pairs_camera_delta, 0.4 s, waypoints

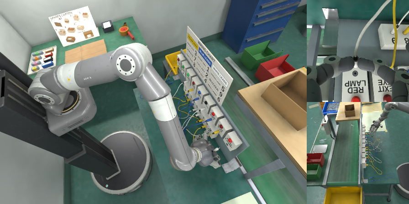R 302 244 790, 69 11 71, -37 -79 49, 4, tips 0 -18 160, 30 95 176, 0 9 161, -30 94 177. Base. Camera 1781, -13 -54 -83

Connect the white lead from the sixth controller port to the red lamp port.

position x=+14 y=-5 z=+1 rotation rx=-0.1 ry=+0.1 rz=+0.3 grip=-4 thumb thumb_x=+0 thumb_y=+11 thumb_z=-8 index index_x=+0 index_y=-5 index_z=+2 middle middle_x=+0 middle_y=-18 middle_z=-11 ring ring_x=+0 ring_y=-4 ring_z=+1 | base forward=+0 left=+0 turn_left=+0.0
